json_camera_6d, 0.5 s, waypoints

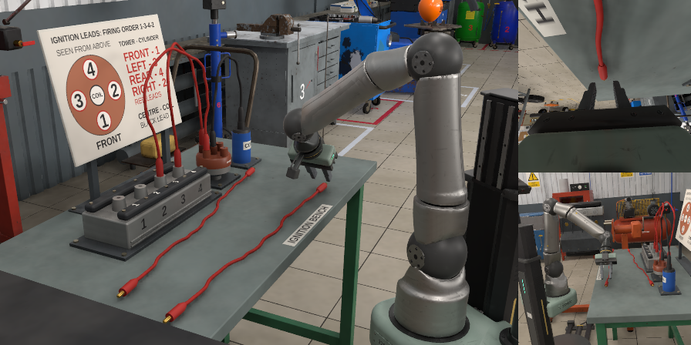R 162 6 1504, 31 52 80, -88 -17 45, 31. Base. Camera 1397, 0 -94 -35
{"arm": {"position": [0.162, 0.006, 1.504], "rotation": [-0.373, 0.835, -0.405, -0.876, -0.173, 0.450], "gripper": 0.031}, "base": [0.000, 0.000, 0.000]}

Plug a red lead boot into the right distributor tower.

{"arm": {"position": [0.163, 0.034, 1.513], "rotation": [-0.362, 0.837, -0.410, -0.881, -0.163, 0.444], "gripper": 0.031}, "base": [0.000, 0.000, 0.000]}
